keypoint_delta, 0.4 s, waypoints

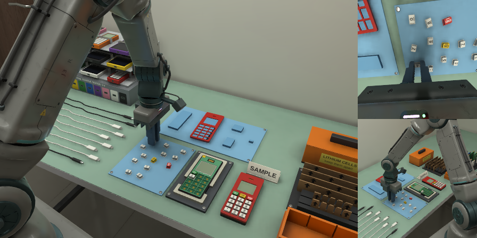R -70 567 723, 0 100 0, -47 0 -88, 12. Base. Camera 588, 0 57 82, 100 0 0

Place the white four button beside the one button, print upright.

R508476488500500493498500505 B500500500
